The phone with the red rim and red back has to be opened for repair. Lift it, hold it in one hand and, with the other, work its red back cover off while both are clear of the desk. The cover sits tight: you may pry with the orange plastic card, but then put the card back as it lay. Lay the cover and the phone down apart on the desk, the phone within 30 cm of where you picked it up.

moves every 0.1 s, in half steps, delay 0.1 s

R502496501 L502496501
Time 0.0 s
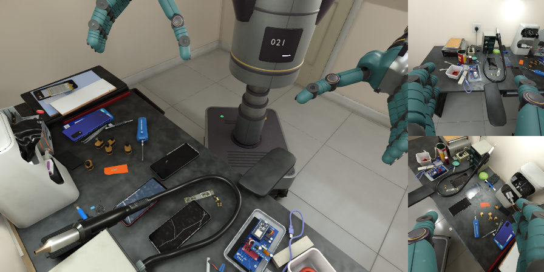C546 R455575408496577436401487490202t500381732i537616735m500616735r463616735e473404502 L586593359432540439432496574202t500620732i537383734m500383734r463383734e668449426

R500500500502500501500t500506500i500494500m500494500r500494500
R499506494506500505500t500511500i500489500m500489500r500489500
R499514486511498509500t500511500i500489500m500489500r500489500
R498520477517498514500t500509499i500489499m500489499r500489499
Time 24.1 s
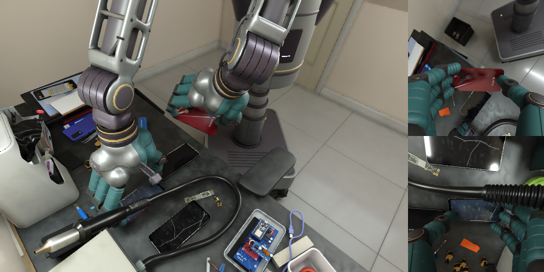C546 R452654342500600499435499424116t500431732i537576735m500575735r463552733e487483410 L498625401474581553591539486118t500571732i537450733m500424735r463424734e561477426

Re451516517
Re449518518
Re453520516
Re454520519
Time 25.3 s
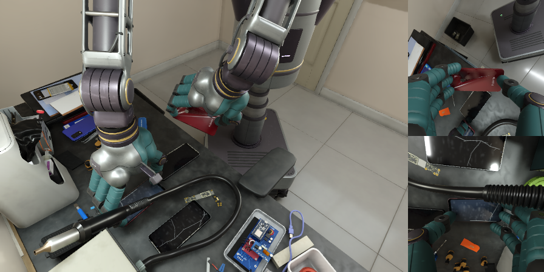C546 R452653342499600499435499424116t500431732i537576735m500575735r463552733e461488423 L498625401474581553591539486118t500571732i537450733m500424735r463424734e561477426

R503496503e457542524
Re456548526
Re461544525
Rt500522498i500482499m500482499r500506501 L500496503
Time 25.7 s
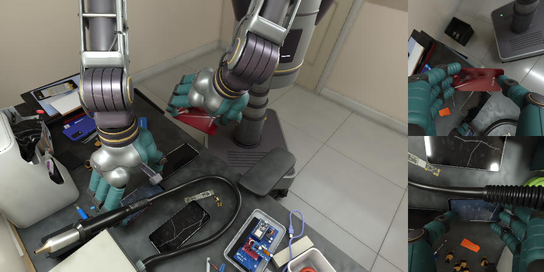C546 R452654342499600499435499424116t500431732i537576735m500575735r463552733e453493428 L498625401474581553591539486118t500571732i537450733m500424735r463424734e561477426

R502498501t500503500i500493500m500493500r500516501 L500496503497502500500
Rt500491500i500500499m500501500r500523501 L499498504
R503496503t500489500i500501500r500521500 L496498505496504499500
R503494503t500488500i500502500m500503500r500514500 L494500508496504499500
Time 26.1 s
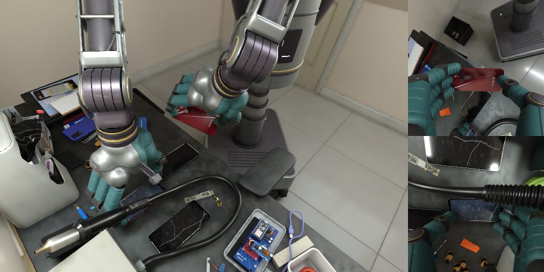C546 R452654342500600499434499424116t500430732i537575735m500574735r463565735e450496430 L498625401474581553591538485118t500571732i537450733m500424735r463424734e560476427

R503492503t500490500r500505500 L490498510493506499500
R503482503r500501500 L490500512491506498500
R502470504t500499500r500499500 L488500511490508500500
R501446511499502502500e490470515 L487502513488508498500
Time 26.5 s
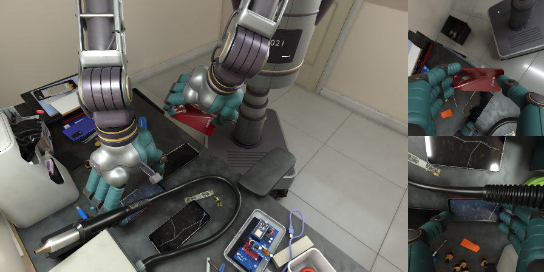C546 R452653342500600499434499424130t500418732i537576735m500577735r463578735e450495430 L495626403477583550591537480118t500571732i537450733m500424735r463424734e557475429

R501424521496504505500t500502500r500499500 L484502513486510499500e461496533
R500408538491506508500t500502500 L479502516486512499500e449500544
R496402556487508510500t500502500 L479504519484512497500
R482410570486508511500 L476506520483512496500
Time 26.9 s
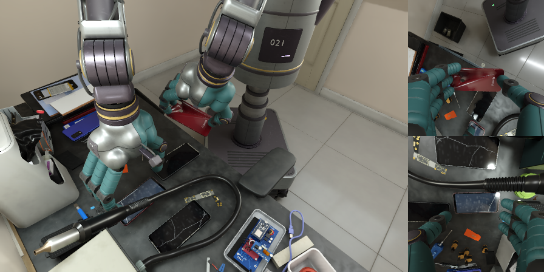C546 R452640345496600495433494426130t500419732i537576735m500577735r463577735e448481435 L492628404481587545589534471118t500571732i537450733m500424735r463424734e551473435

R466418573487510513500 L476506520480514496500
R451432576490510510500 L472508521478516498500
R443438577490508510500e499426558 L471508523478516498500e448496561
R434444578491508511500 L468510523477518497500e445500568
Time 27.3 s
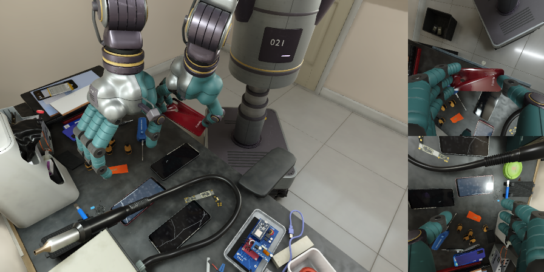C546 R446624359487598483429479433129t500420732i537576735m500577735r463577735e451454447 L487630408487593535586528458118t500571732i537450733m500424735r463424734e542470445

R433448579491508511500 L469512526475518495500e456498557
R431450578491510511500 L469516526475518495500e469498544
R431452578491510511500 L470518524477518497500e474500538
R431454575490508510500e495460557 L469526526477518497500e471508539
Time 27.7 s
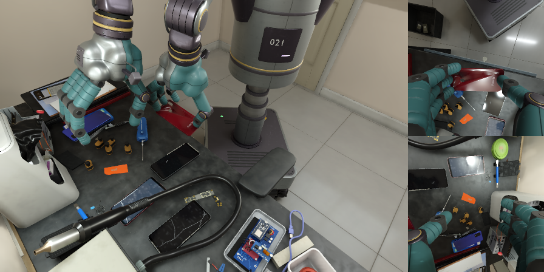C546 R432613374479595476428468439129t500420732i537576735m500577735r463577735e452439459 L481634412494597522581518444118t500571732i537450733m500424735r463424734e534469456

R430456577490508510500e485468565 L469534526476518498500e468516539
R430456580490508510500e485474570 L471544523480516499500e462532544
R433456577490508510500e486476568 L475550518484512500500
R438460570492508509500e487480564 L484548510487508500500
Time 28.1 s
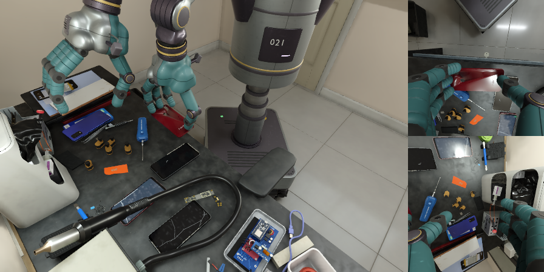C546 R417604389471590469427458446129t500420732i537576735m500577735r463577735e451430474 L474641416498600508573507433118t500571732i537450733m500424735r463424734e528471465

R449466559494508508500e487486554 L489540507490506500500
R463474542495506506500e490494538 L496526505494504501500
R477482528496504505500e492498522 L499514504496502502500e486522514
R491492514 L500504503
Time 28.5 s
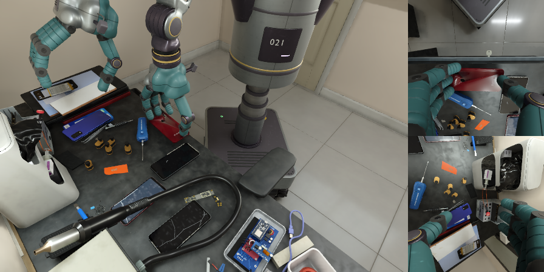C546 R405597400464587465427451452129t500420732i537576735m500577735r463577735e449425487 L471650417500600501570501429118t500571732i537450733m500424735r463424734e522478470

hold
R502496501
hold
hold
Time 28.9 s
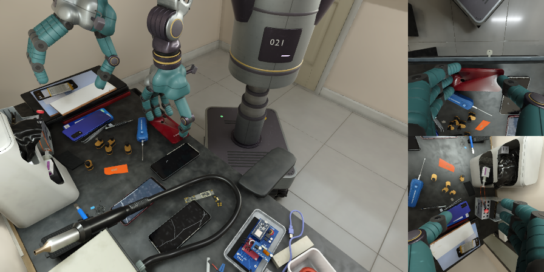C546 R404597402463586465427450453129t500420732i537576735m500577735r463577735e449425488 L471651417499600500570501429118t500571732i537450733m500424735r463424734e521479471

L500498503
R503496503 L502502501e492518507
L502508501e488524511
L503510503e488524511
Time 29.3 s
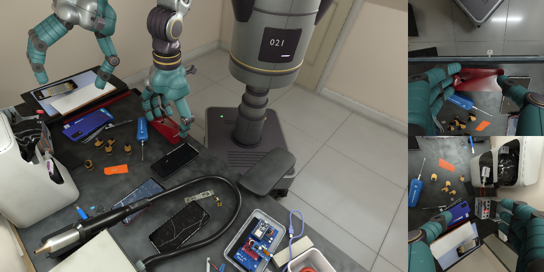C546 R404597402463586465427450453129t500420732i537576735m500577735r463577735e449425488 L471652417499600500570501429118t500571732i537450733m500424735r463424734e521480472

L502510501e490524510
L502508501e490524510
L502508501e490524510
L502508501e490524510
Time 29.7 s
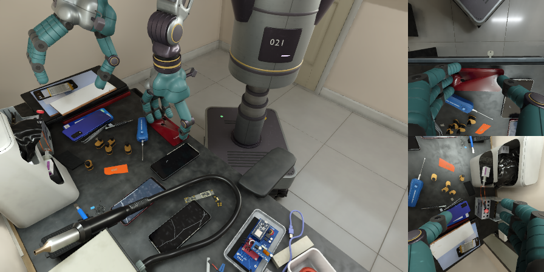C546 R404597402463586465427450453129t500420732i537576735m500577735r463577735e449425488 L471655417499600501570501429118t500571732i537450733m500424735r463424734e519483474

L502496501e497510500
Lt500469496m500522499r500522499
hold
hold
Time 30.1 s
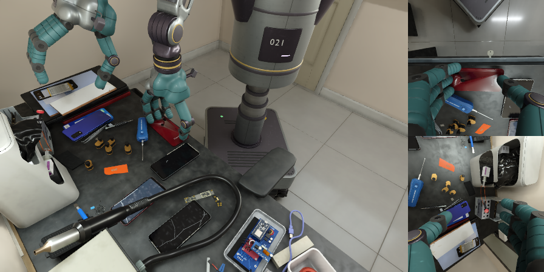C546 R404597402463586465427450453129t500420732i537576735m500577735r463577735e449425488 L471655417499600500570501429118t500571732i537450733m500424735r463424734e519483475

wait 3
Lt500474497i500497500m500519499r500519499
Lt500488499i500488501m500511499r500511500e495512506
Lt500503500i500478502m500503500r500503500
Lt500507500i500477501m500501500r500501500
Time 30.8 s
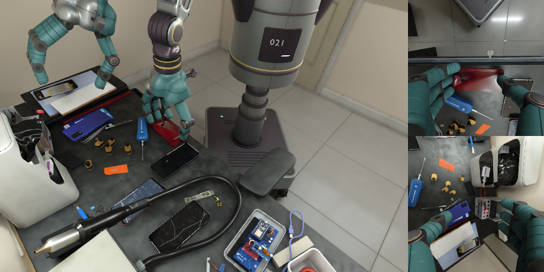C546 R404597402463586465427450453129t500420732i537576735m500577735r463577735e449425488 L471655417499600500570501429119t500571732i537445733m500424735r463424734e518484475

Lt500508500i500483500
Lt500507500i500493500m500499500r500499500
Lt500503500
hold
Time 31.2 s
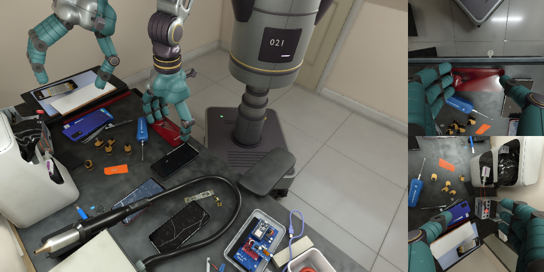C546 R404597402463586465427450453129t500420732i537576735m500577735r463577735e449425488 L471655417499600500570501429125t500579732i537424735m500425735r463426734e518484476

Lt500499500
L503494503e491514511
hold
L500492503
L500488503
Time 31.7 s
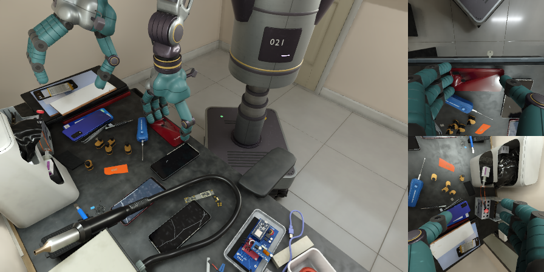C546 R404596402463586465427450453129t500420732i537576735m500577735r463577735e449425488 L471655417499600500570501429125t500578732i537424735m500425735r463425734e517484477

L500478503
L510460503499500504500
L522440505498500509500
L542430506499500517500e542404477
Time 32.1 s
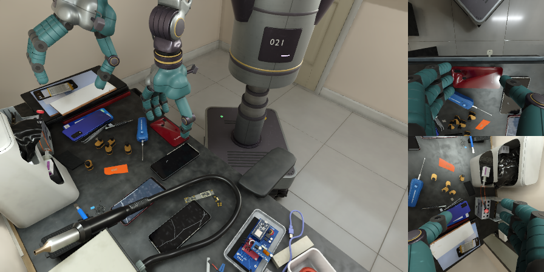C546 R404597402463586465427450453129t500420732i537576735m500577735r463577735e449425488 L472650417497600500570502429125t500578732i537424735m500425735r463425734e518480478

L561428508499500527500e568386452
L572438507499500530500e593390421
L566450505499500527500e605412400
L553460504501500521500e608440392
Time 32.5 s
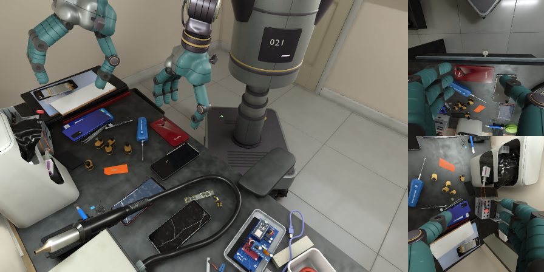C546 R404597402463586465427450453129t500420732i537576735m500577735r463577735e449425488 L482637419479598497568512428125t500578732i537424735m500425735r463425734e532457469

L539472506501500514500e595468405
L526482506502500510500e575488427
L513490506e535500464
L507494503503500503500e503504493
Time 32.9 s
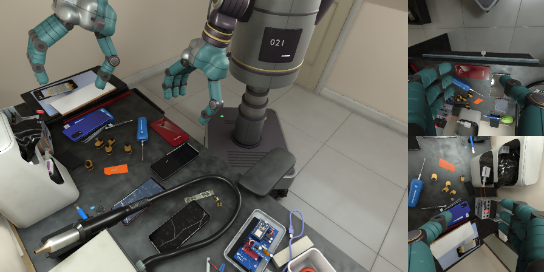C546 R404597402463586465427450453129t500420732i537576735m500577735r463577735e449425488 L488631419469595495567518428125t500578732i537424735m500425735r463425734e554447448

hold
hold
hold
hold
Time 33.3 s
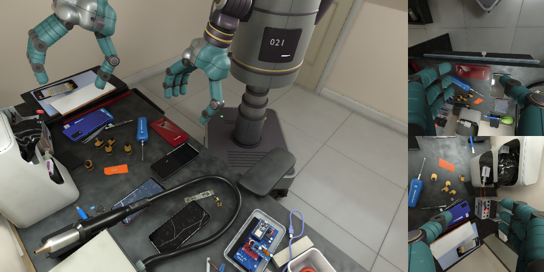C546 R404597402463586465427450453129t500420732i537576735m500577735r463577735e449425488 L489631419468595496567519428125t500578732i537424735m500425735r463425734e556447447

hold
hold
hold
hold
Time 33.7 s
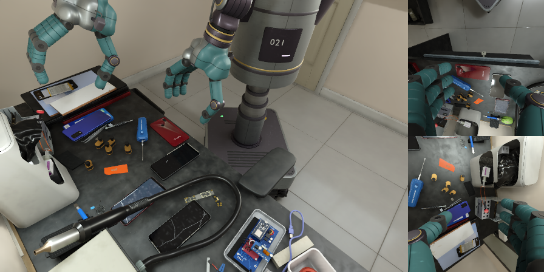C546 R404597402463586465427450453129t500420732i537576735m500577735r463577735e449425488 L489631419468595497567520428125t500578732i537424735m500425735r463425734e556447447

hold
hold
hold
hold
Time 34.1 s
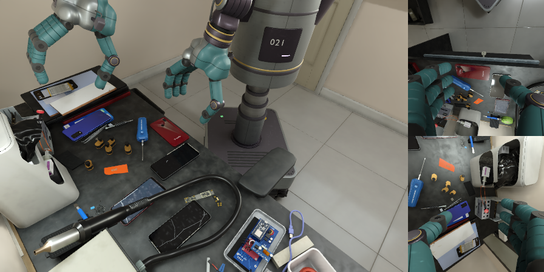C546 R404597402463586465427450453129t500420732i537576735m500577735r463577735e449425488 L489631419469595497567520428125t500578732i537424735m500425735r463425734e556447447

done
